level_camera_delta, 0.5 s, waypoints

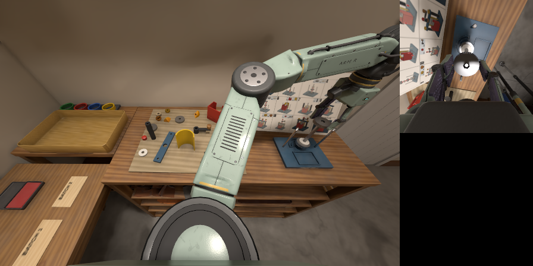R 472 345 371, 0 100 0, 22 0 -98, 54. Base. Head 0 49. Camera 1338, 0 75 66, 100 0 0

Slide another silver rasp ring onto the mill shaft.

R500555500500500500491
